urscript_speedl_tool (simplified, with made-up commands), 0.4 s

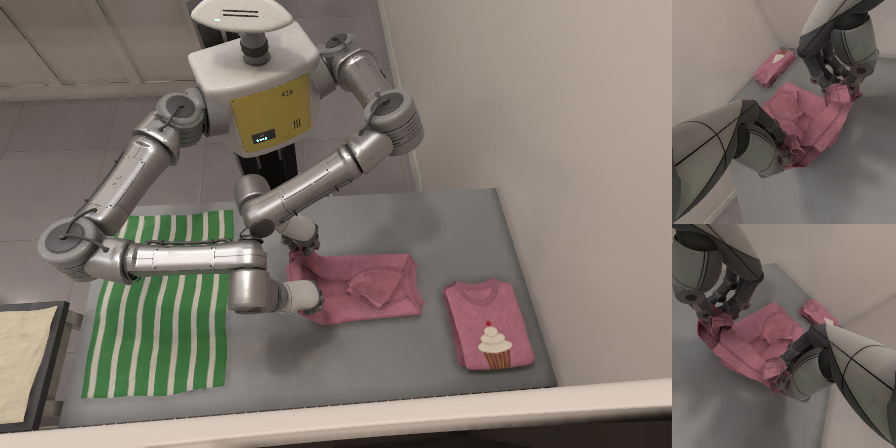R -61 896 231, -8 100 -2, 97 8 24, 3, tips 18 45 132, 25 64 135, 6 64 135, -11 58 131. L -72 895 371, -8 100 2, -98 -8 19, 1, tips 18 -46 132, 23 -63 135, 7 -63 135, -11 -57 132. Base. Camera 1844, 3 89 45, 100 -3 0

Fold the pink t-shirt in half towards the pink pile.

right: speedl(in_tool([-0.017, 0.087, -0.049, 0.06, 0.00, 0.00]), a=5)
right: rq_move(255)
right: set_thumb([0.000, 0.000, 0.000])
right: set_index([0.000, 0.000, 0.000])
right: set_middle([0.000, 0.000, 0.000])
right: set_ring([0.000, 0.000, 0.000])
left: speedl(in_tool([-0.026, -0.085, -0.049, -0.05, -0.01, -0.03]), a=5)
left: rq_move(255)
left: set_thumb([0.000, 0.000, 0.000])
left: set_index([0.000, 0.000, 0.000])
left: set_middle([0.000, 0.000, 0.000])
left: set_ring([0.000, 0.000, 0.000])
set_base([0.000, 0.000, 0.000])
